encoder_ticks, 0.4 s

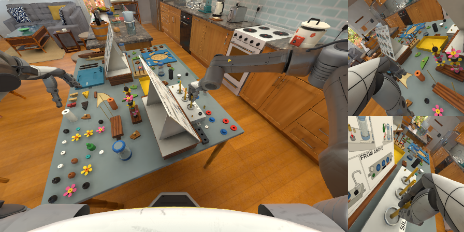R joints 87 54 -92 95 -116 44 -125, 667 -111 117, 2 1 -100, 94 34 2, 2, tips 17 40 134, 27 57 136, 7 59 135, -11 46 61. L joints 16 69 12 134 67 -96 41, 514 438 282, 0 0 -100, -100 0 0, 104, tips 9 10 133, 25 -112 135, 7 -113 135, -11 -113 131. Torso joints 725. Base. Head 0 50. Camera 133 2 599, 64 0 -77, 0 -100 0
3038,2662,998,3133,730,2550,629,2,17,40,134,27,57,136,7,59,135,-11,46,61,2226,2838,2183,3570,2806,950,2509,104,9,10,133,25,-112,135,7,-113,135,-11,-113,131,725,0,0,2048,2047,2618

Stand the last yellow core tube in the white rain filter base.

3028,2654,997,3127,718,2547,634,0,17,45,132,25,54,135,6,55,134,-11,46,63,2225,2836,2183,3569,2805,951,2508,104,9,10,133,25,-112,135,7,-113,135,-11,-113,131,725,0,0,2048,2047,2618
